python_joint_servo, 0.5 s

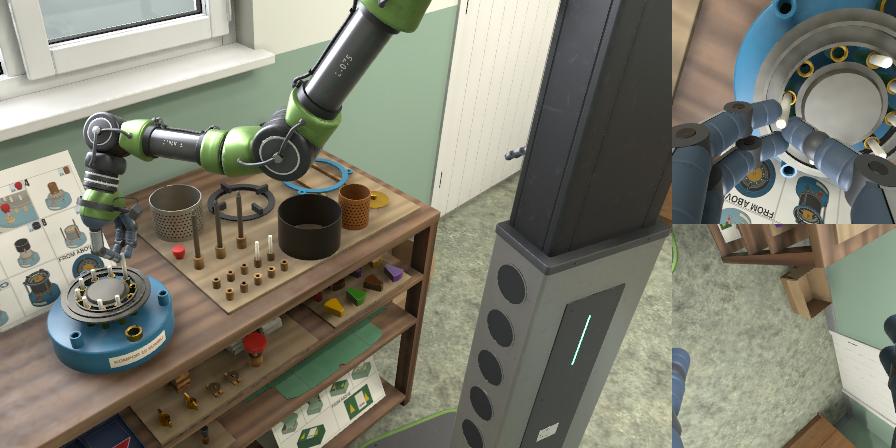R joints -2 -52 139 0 -94 -1, 212 -215 226, 55 3 -84, 84 5 55, 126, tips 0 -75 146, 12 74 147, -12 74 147. L joints 48 23 66 -36 -87 -98, 386 644 165, 0 -10 -100, -64 76 -8, 0, tips 0 7 144, 12 -10 146, -12 -3 145. Torso joints 806. Base. Camera -645 700 909, 73 -38 -57, -43 -90 3
right.servo_j([-0.029, -0.904, 2.425, -0.005, -1.641, -0.025])
right.gripper.move(0.126)
right.move_thumb(0.000, -0.075, 0.146)
right.move_index(0.012, 0.074, 0.147)
right.move_middle(-0.012, 0.074, 0.147)
left.servo_j([0.838, 0.405, 1.145, -0.624, -1.516, -1.711])
left.gripper.move(0.000)
left.move_thumb(0.000, 0.007, 0.144)
left.move_index(0.012, -0.010, 0.146)
left.move_middle(-0.012, -0.003, 0.145)
torso.move(0.806)
base.move(0.000, 0.000, 0.000)

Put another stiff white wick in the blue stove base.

left.servo_j([0.842, 0.419, 1.079, -0.626, -1.472, -1.683])
left.move_thumb(0.000, 0.002, 0.142)
left.move_index(0.012, -0.002, 0.142)
left.move_middle(-0.012, -0.002, 0.144)
